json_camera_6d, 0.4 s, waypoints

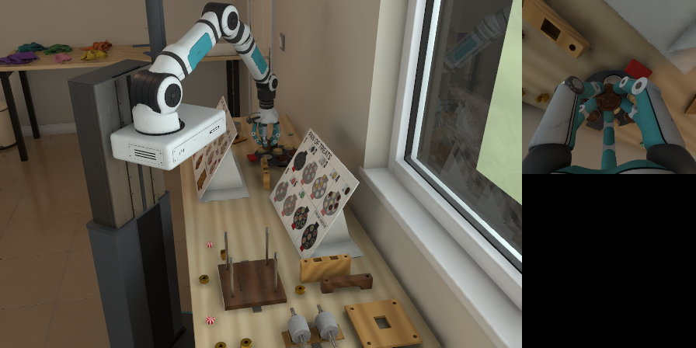R 23 -136 2046, 0 89 45, 15 -45 88, 35, tips 0 -25 146, 24 -8 146, 15 21 147, -15 21 147, -24 -8 146. Base. Camera 1773, 0 -89 -46
{"arm": {"position": [0.023, -0.136, 2.046], "rotation": [-0.989, -0.065, 0.136, 0.150, -0.447, 0.882], "gripper": 0.035, "thumb": [0.000, -0.025, 0.146], "index": [0.024, -0.008, 0.146], "middle": [0.015, 0.021, 0.147], "ring": [-0.015, 0.021, 0.147], "little": [-0.024, -0.008, 0.146]}, "base": [0.000, 0.000, 0.000]}

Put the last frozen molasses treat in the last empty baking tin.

{"arm": {"position": [0.023, -0.129, 2.068], "rotation": [-0.989, -0.065, 0.135, 0.150, -0.455, 0.878], "gripper": 0.021, "thumb": [0.000, -0.020, 0.144], "index": [0.017, -0.007, 0.143], "middle": [0.012, 0.015, 0.144], "ring": [-0.011, 0.014, 0.144], "little": [-0.016, -0.006, 0.143]}, "base": [0.000, 0.000, 0.000]}
